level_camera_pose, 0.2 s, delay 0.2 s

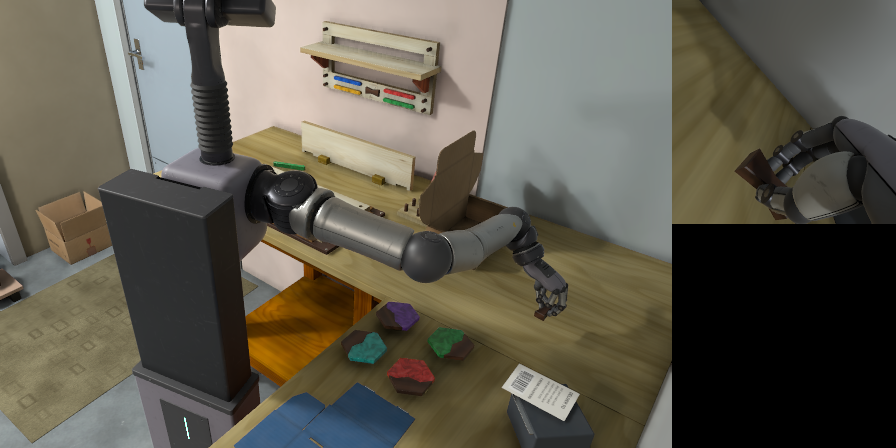R 462 772 906, 5 100 -7, 68 -9 -73, 9, tips 13 28 104, 20 51 105, 5 49 106, -8 35 47. Base. Camera 1728, 0 53 85, 100 -1 0
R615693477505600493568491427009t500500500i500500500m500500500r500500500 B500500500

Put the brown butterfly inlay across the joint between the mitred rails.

R616688476514599494596485479000t502515495i499494498m500491496r500501500
